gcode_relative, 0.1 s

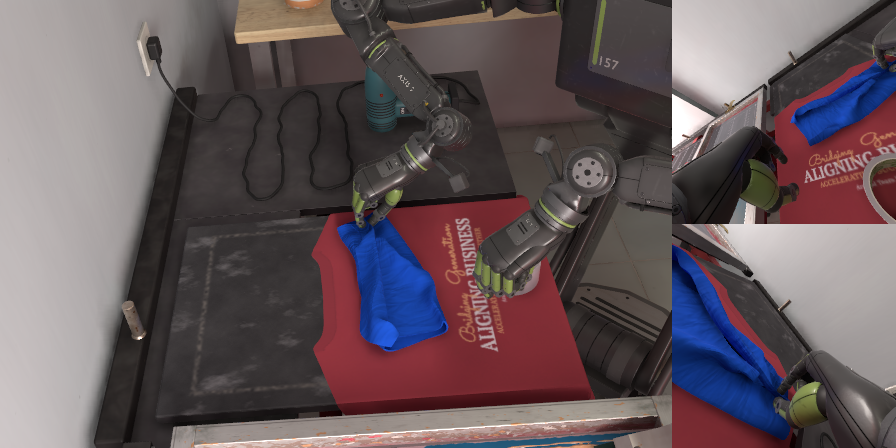R 427 -297 26, 16 -26 -95, 86 -43 27, 0, tips 15 38 123, 17 56 124, 7 45 63, -10 43 56, -22 42 51. L 486 26 119, 0 0 -100, -85 52 0, 17, tips 15 -24 125, 15 -70 125, 7 -43 74, -10 -40 66, -22 -39 59. Camera 1164 428 946, -50 -55 -66, -68 72 -8

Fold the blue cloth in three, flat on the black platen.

T2 G91 G1 X0.0 Y0.0 Z0.0 A0.0 B0.0 C0.0 S18.1
